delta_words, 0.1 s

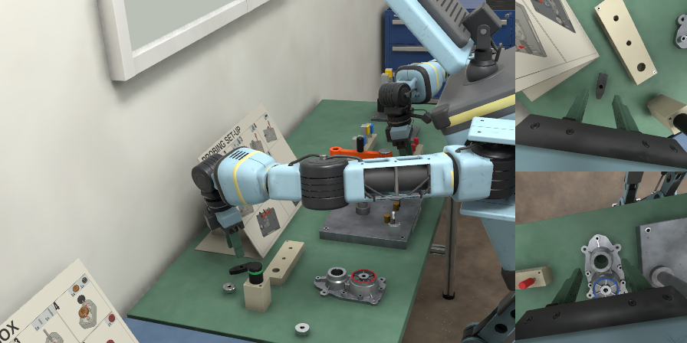R 377 830 1843, 18 98 -5, -31 1 -95, 70. L -120 833 1420, 16 98 6, 38 0 -92, 43. Base. Camera 902, -3 41 91, 100 8 0

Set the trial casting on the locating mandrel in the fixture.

R right 7 down 28 near 2 cw 1 L right 0 B500500500
